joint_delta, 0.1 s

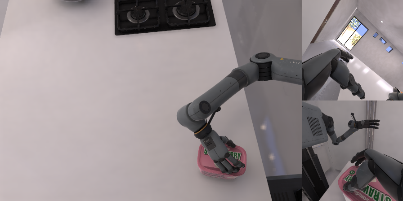R joints 42 47 -33 96 127 -97 -28, 425 -91 120, -70 11 -71, -4 98 19, 69, tips 16 4 124, 27 89 125, 6 89 125, -16 89 121. L joints -22 32 28 137 -101 44 -126, 452 223 274, 47 -86 -19, -88 -47 -3, 96, tips 17 13 122, 29 -106 124, 6 -107 125, -18 -107 121. Torso joints 718. Camera 671 247 1166, 3 -49 -87, -100 6 -7

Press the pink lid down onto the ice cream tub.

R498495495494493501495500t500500500i500500500m500500500r500499500 L502501499497499500500500
